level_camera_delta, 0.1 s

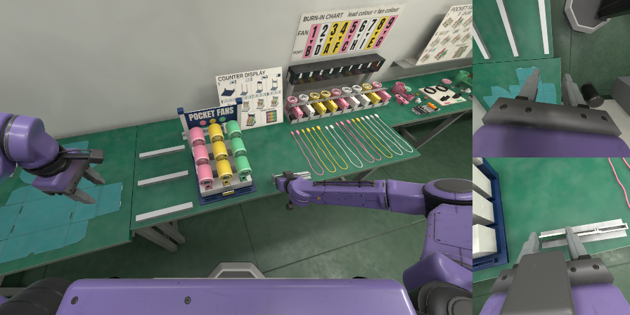R 201 718 407, -11 71 70, 99 0 16, 56. L -380 437 207, 0 100 0, 0 0 -100, 46. Base. Head 0 54. Camera 761, 0 81 58, 100 0 0

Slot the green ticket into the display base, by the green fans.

R500505500500500500500 L500500500 B500500500
